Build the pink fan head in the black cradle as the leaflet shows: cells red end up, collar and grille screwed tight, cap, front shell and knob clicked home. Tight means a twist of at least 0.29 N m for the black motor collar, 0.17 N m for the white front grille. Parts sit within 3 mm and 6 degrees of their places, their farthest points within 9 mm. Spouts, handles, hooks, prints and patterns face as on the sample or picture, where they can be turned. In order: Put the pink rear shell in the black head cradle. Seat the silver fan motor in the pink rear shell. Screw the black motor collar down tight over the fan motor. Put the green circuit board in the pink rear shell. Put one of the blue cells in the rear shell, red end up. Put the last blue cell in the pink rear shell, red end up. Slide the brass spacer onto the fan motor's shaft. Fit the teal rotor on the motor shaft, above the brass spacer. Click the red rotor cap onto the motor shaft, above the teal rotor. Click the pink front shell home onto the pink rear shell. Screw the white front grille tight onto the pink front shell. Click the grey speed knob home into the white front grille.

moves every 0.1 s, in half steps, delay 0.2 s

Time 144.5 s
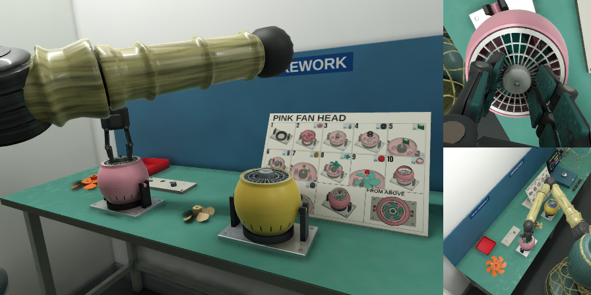C512 R418548471500600499591500541041e529482425

hold
hold
hold
R498500499500508500500e502510501
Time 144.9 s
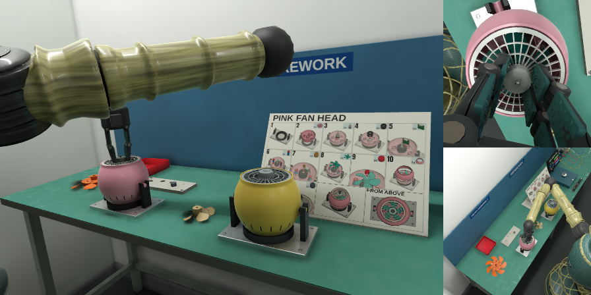C512 R418547471500600500591500541029e529482425

R498500499500538500500
R500500500500572500500
R500500500500588500500
R500500500500590500500
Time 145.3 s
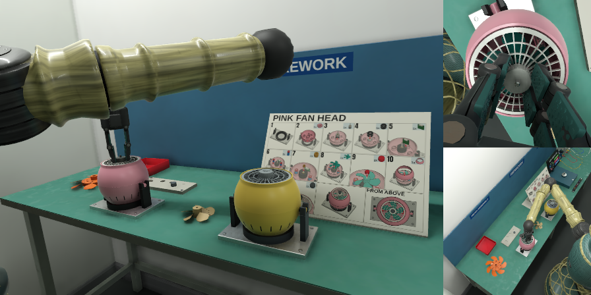C512 R418547471501600499597500522029e529483425

R498500499500588500500
R498500499500588500500
R498500499502590501500e501504498
R500500500502584501500
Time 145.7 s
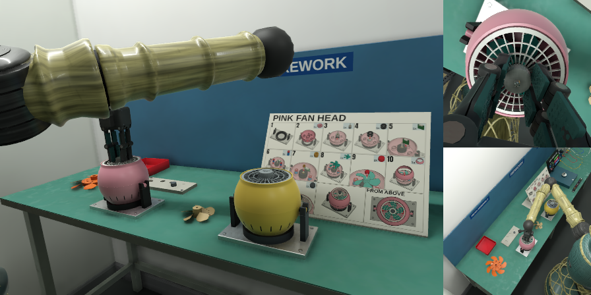C512 R418547471500600499590499456029e529482425

R500500500500552500500
hold
hold
R500500500500508500500
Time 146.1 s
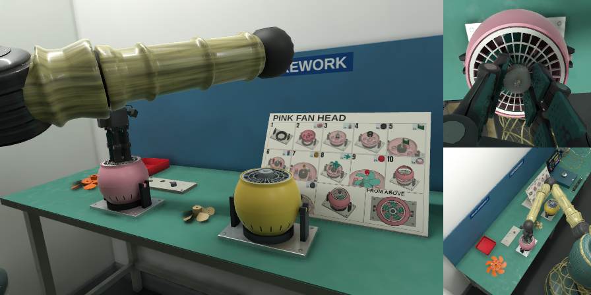C512 R418548471500600499562500422029e529482425

R500500500500508500512
hold
hold
hold
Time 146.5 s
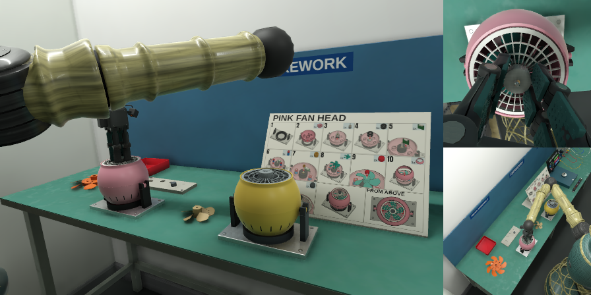C512 R418548471500600499560499420035e529482425

hold
hold
R500480500
R505460506500500500492
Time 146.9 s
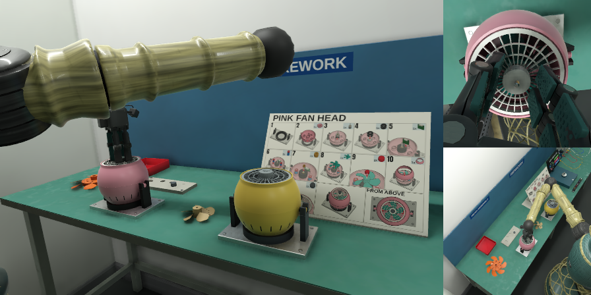C512 R418548471500600499558500419041e529483424

R525454528
R549466553500502500500
R565492568500504500500
R570518574501504498500
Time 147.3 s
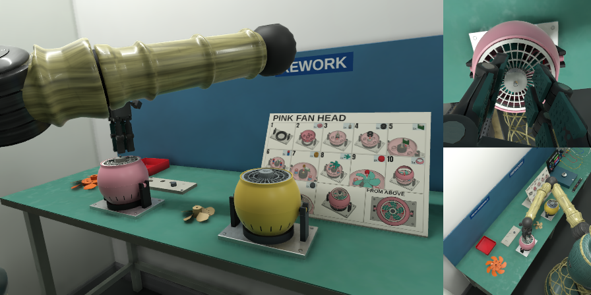C512 R424539477500600499558500418033e531482421

R568536573501504498500
R563548567
R560560562502502499500
R556570557502504499500
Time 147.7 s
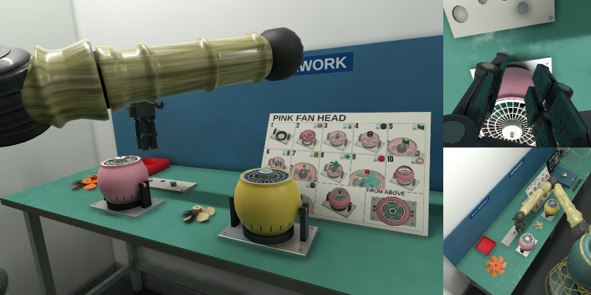C512 R439546493500600499556499417033e533485418

R546580548e498522506
R534586538e498520508
R520574523e498516508
R508552509
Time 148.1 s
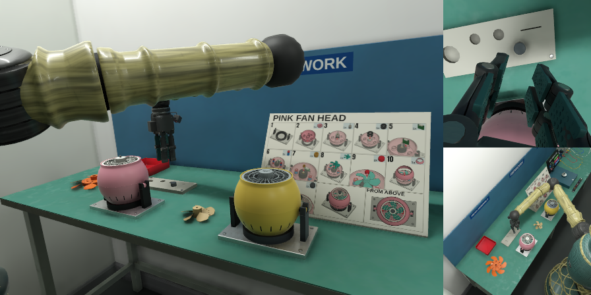C512 R450563503500600499554499416033e533489419

R500528500
R498510499
R498502499500502500500
hold
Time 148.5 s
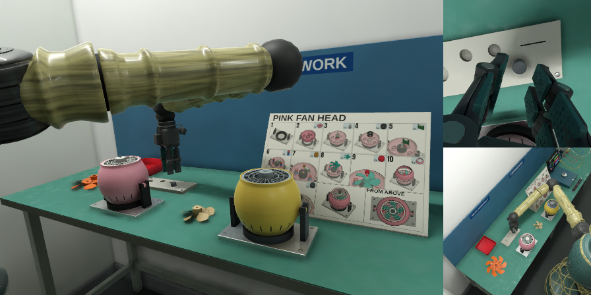C512 R451571505500600500554499416033e533490419

hold
R501514496
R504532495
R504544495
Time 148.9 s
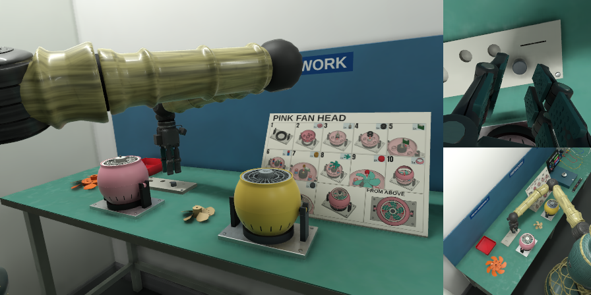C512 R451572504500600499553499416033e533491419

R501546498
R498538499
R498526499
R498510499
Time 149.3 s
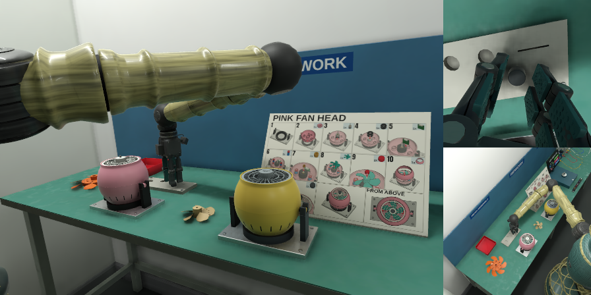C512 R452582504500600499553499416033e532492420

hold
R498498499500500500468
hold
hold
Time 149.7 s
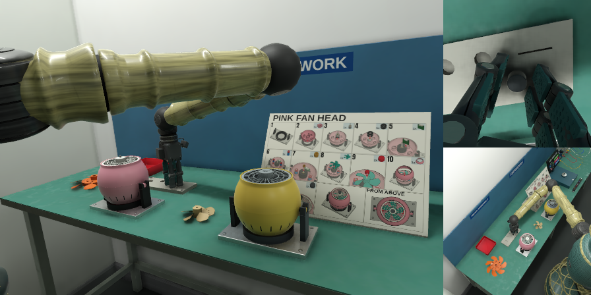C512 R452583504500600499553499415033e532492421

hold
hold
hold
R499480498
R497460497
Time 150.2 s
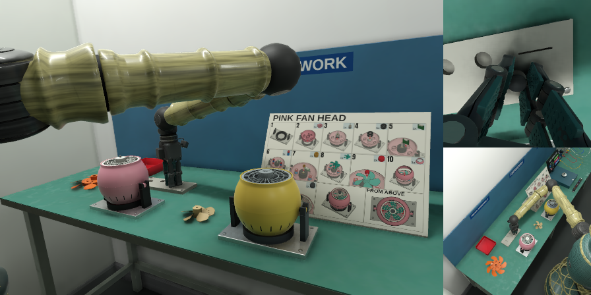C512 R452583504500600499553499415019e532492421

R494436494
R486418490
R479410481
R471412470500500500500
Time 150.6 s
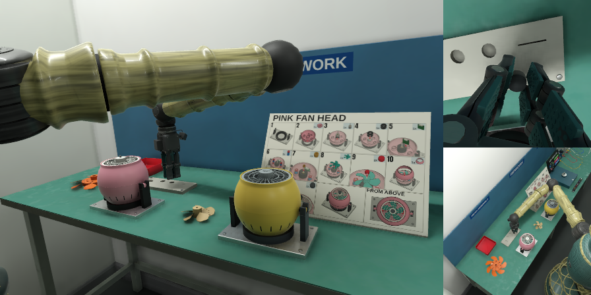C512 R450570503500600500553500415019e533490418

R461418463
R453426454
R447434448
R442442444e495486509
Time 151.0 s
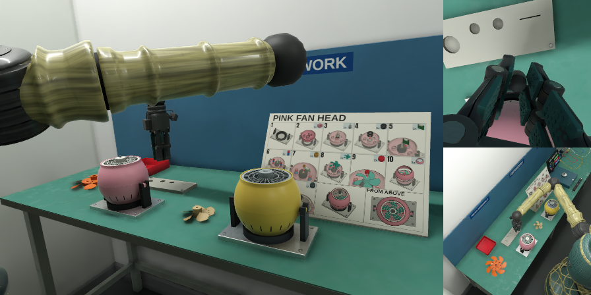C512 R443552495500600500553500415019e534487416

R437452439e491490516
R434462436
R434476436
R437488439
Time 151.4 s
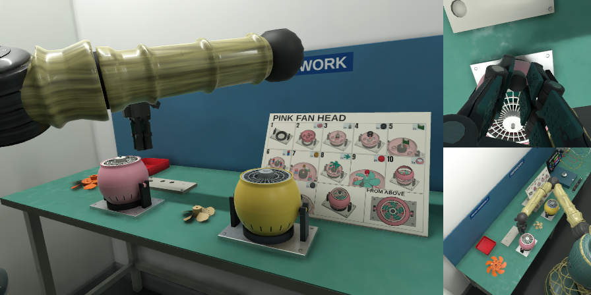C512 R429541482500600500553500415019e532484419

R450502451
R468514469
R485512487
R495504496
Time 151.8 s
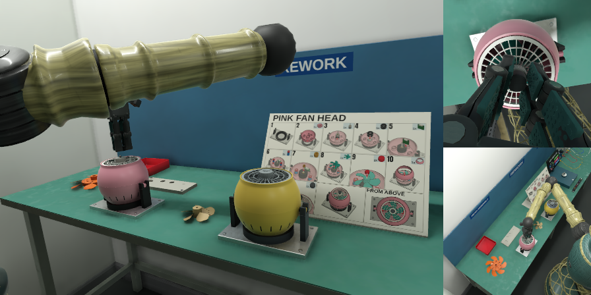C512 R419540472500600500553500415019e530481424

hold
hold
R498508499
R498516499
R498518499
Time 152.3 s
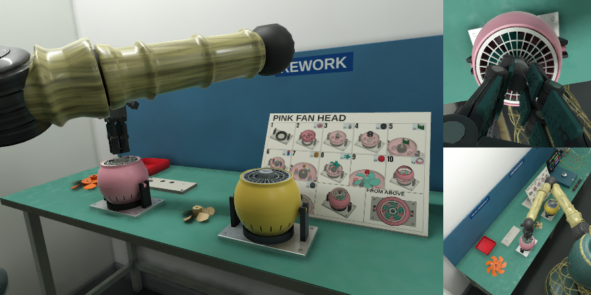C512 R418541471500600500553500415019e529481424

R499514498
R499508498
hold
hold
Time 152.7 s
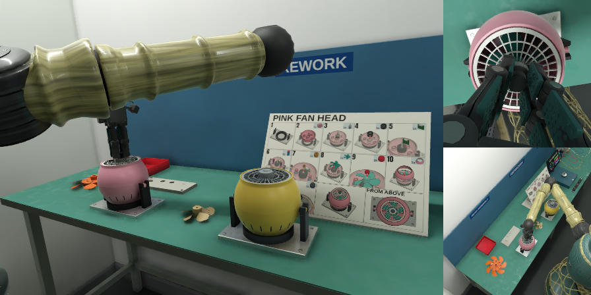C512 R418544471500600500553500415019e529482424

R500514500
R498522499
R498530499
R500538500
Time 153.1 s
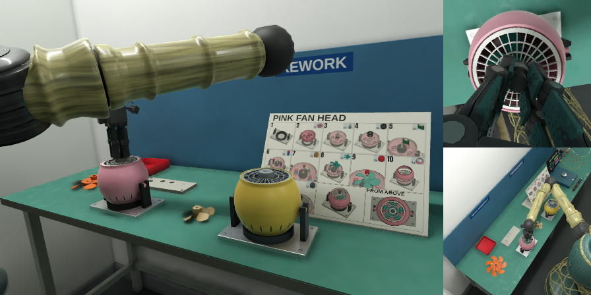C512 R418545471500600500553500415019e529482424

R500540500
R500538500
R500528500
R500516500
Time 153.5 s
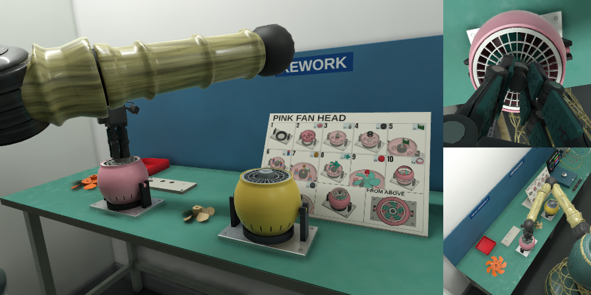C512 R418545471499600500553501415018e529482424

R500504500
R500494500
R499492498
R499492498
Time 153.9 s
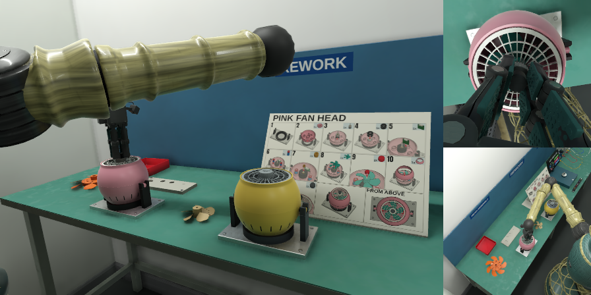C512 R418545471499600500553500415018e529482424

hold
hold
hold
R498500499
R498504499500500500512
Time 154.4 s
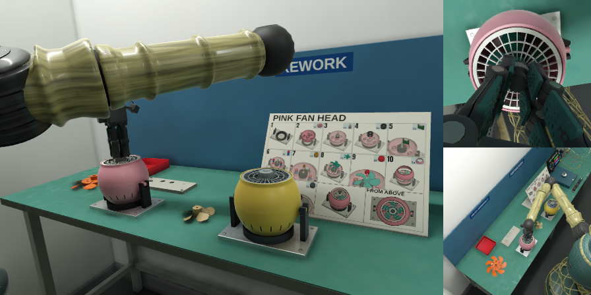C512 R418544471500600500553500415018e529481424

hold
hold
hold
hold
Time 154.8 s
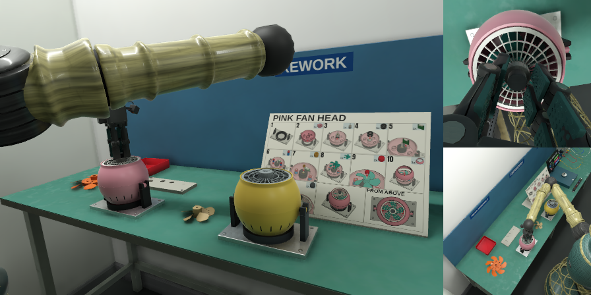C512 R418545471500600500553500415030e529481424

hold
R498486499500500500540
R498468499
R499452496
R498440493
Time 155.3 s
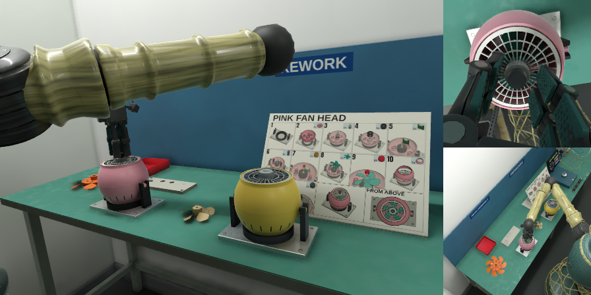C512 R418541471500600499553500415067e529480424

R498438485e502490494
R498440479e499492496
R498452480
R498466485
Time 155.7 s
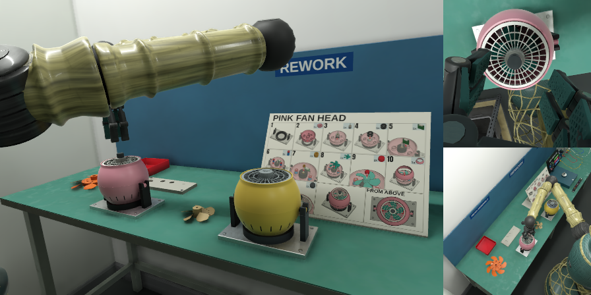C512 R418528468500600500553500415070e530478422

R499482491
hold
hold
hold
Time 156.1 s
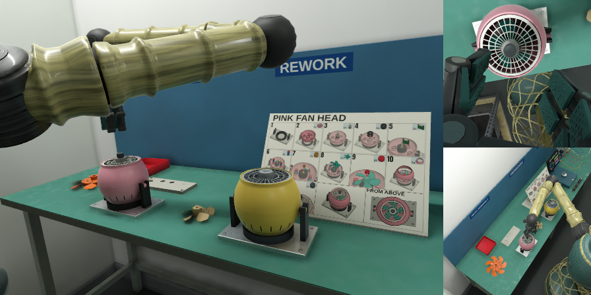C512 R418523466500600500553500415070e530477422

hold
hold
hold
hold
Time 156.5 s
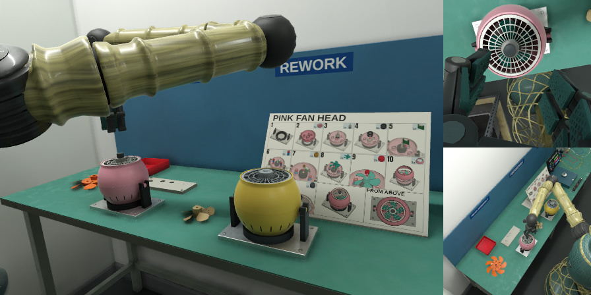C512 R418523466500600500553500415070e530477422

hold
hold
hold
hold
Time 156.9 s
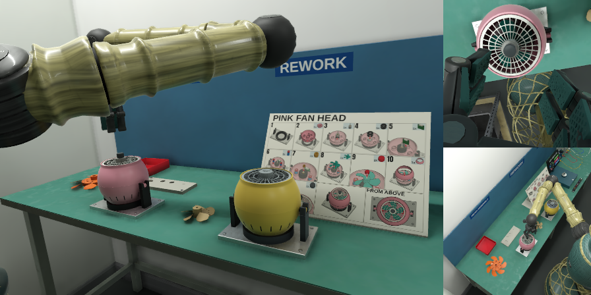C512 R418523466500600499553500415070e530477422

done
